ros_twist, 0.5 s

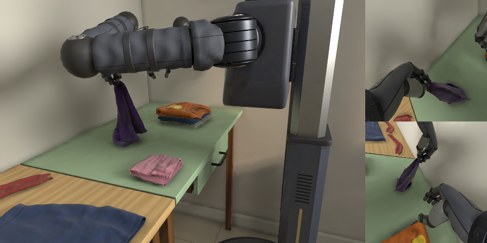R 466 -169 1045, 0 1 -100, 80 60 0, 38, tips 15 20 124, 21 73 125, 4 74 125, -13 74 122, -27 76 109. L 544 22 1050, 0 0 -100, -96 27 0, 0, tips 15 -48 121, 22 -59 127, 3 -53 125, -12 -49 122, -28 -51 109. Base. Camera -70 824 1201, 39 -87 -31, -92 -39 -4

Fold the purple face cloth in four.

right_twist: {linear: {x: 0.011, y: 0.008, z: -0.036}, angular: {x: 0.00, y: 0.00, z: -0.05}}
right_gripper: {position: 0.038}
right_thumb: {thumb_x: 0.000, thumb_y: 0.000, thumb_z: 0.000}
right_index: {index_x: 0.000, index_y: 0.000, index_z: 0.000}
right_middle: {middle_x: 0.000, middle_y: 0.000, middle_z: 0.000}
right_ring: {ring_x: 0.000, ring_y: 0.000, ring_z: 0.000}
right_little: {little_x: 0.000, little_y: 0.000, little_z: 0.000}
left_twist: {linear: {x: 0.026, y: 0.020, z: -0.057}, angular: {x: 0.00, y: 0.00, z: -0.07}}
left_gripper: {position: 0.000}
left_thumb: {thumb_x: 0.000, thumb_y: 0.000, thumb_z: 0.000}
left_index: {index_x: 0.000, index_y: 0.000, index_z: 0.000}
left_middle: {middle_x: 0.000, middle_y: 0.000, middle_z: 0.000}
left_ring: {ring_x: 0.000, ring_y: 0.000, ring_z: 0.000}
left_little: {little_x: 0.000, little_y: 0.002, little_z: 0.000}
cmd_vel: {linear: {x: 0.000, y: 0.000}, angular: {z: 0.000}}
